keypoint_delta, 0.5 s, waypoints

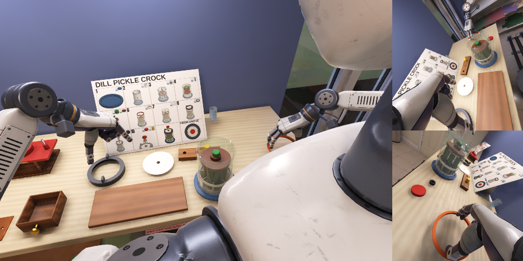R 329 576 610, 0 100 -1, -100 0 7, 75, tips 16 5 124, 24 95 125, 6 93 125, -10 40 66, -21 39 60. L -245 404 424, 0 100 1, -70 0 -71, 71, tips 16 12 123, 15 -105 124, 6 -44 74, -10 -40 66, -21 -39 60. Base. Camera 621, -1 63 78, 100 2 0

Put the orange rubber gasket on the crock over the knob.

R429411462522501502479501505t502483497i500502499m500517498l500500499 L500500500503499504497499497i501500500m500501499l500500500 B500500500
